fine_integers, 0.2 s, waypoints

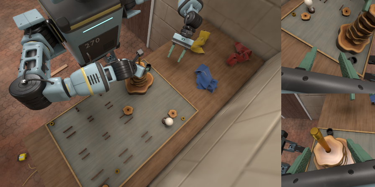R 391 59 205, -25 66 -71, 93 36 0, 87. L 462 265 185, 24 -67 -70, -94 -34 0, 54. Base. Camera 706 -228 794, -29 29 -91, 64 76 4
39066,5888,20496,-13794,-20034,-5721,8720,46155,26532,18510,20900,-14583,8705,5354,0,0,0

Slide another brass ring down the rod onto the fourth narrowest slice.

39565,4559,21944,-13887,-19979,-5768,8720,50599,24132,16807,22252,-13191,9259,5354,-18,5,2
